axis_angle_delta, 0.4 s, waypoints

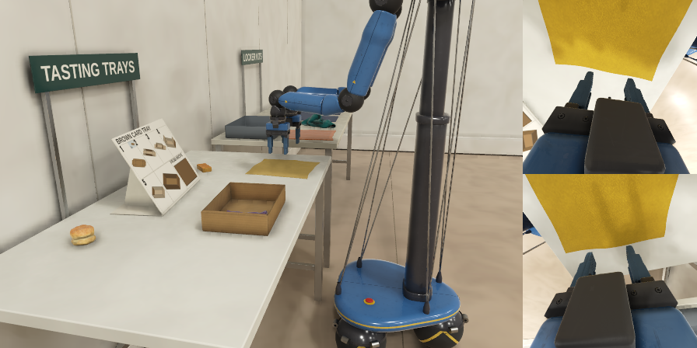R 495 -111 107, 0 1 -100, 100 -4 0, 58. L 499 108 107, 0 0 -100, -100 4 0, 58. Base. Camera 37 1838 531, 29 -92 -28, -96 -29 -2

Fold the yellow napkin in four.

right position: 0.3 -0.6 -9.2
left position: 0.7 0.0 -9.3
